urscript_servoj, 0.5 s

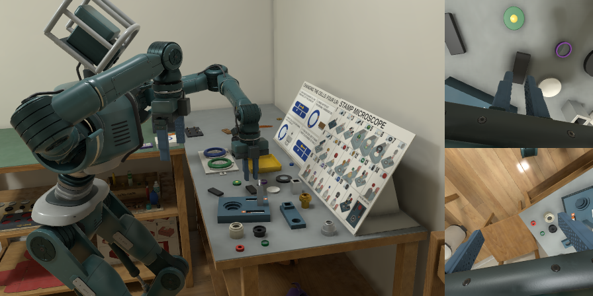R joints 133 58 -100 116 -58 104 -120, 343 -241 288, 0 -1 -100, 0 100 -1, 110. L joints 99 33 -107 98 -84 76 1, 468 131 56, 0 -1 -100, 88 47 0, 19. Torso joints 299. Base. Camera 659 -1148 616, -20 92 -33, 98 19 -5
servoj([2.3138, 1.0125, -1.7378, 2.0260, -1.0097, 1.8208, -2.0907]) # right
rq_move(0) # right
servoj([1.7287, 0.5825, -1.8750, 1.7120, -1.4633, 1.3322, 0.0101]) # left
rq_move(211) # left
set_torso([0.299])
set_base([0.000, 0.000, 0.0000])

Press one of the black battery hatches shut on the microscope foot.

servoj([1.7117, 0.5740, -1.8850, 1.7048, -1.4827, 1.3203, 0.0133]) # left
rq_move(171) # left
